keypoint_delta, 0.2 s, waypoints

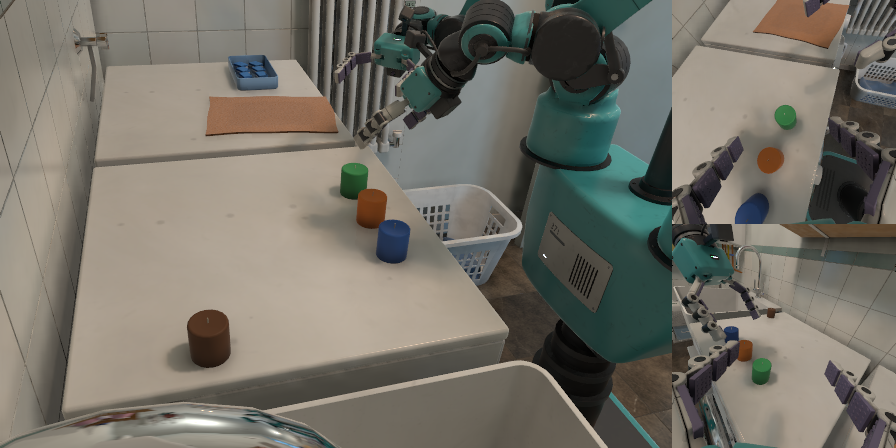R 76 359 1041, -48 24 -85, -87 1 49, 116. L 102 390 892, -43 79 43, 70 0 71, 116. Camera 534, 3 54 84, 100 -5 0

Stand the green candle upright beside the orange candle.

done
